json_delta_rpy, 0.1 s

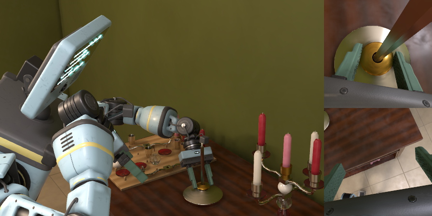R 401 -179 355, 54 20 -82, 34 -94 0, 110. L 598 240 52, 19 -63 -75, -96 -28 -1, 49. Base. Camera 493 -1256 928, -2 93 -37, 100 0 -4

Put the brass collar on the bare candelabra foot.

{"left": {"position": {"x": 0.2, "y": 1.0, "z": 2.0}, "rotation": {"roll": -0.1, "pitch": -0.2, "yaw": 0.1}, "grip": 0.39}}
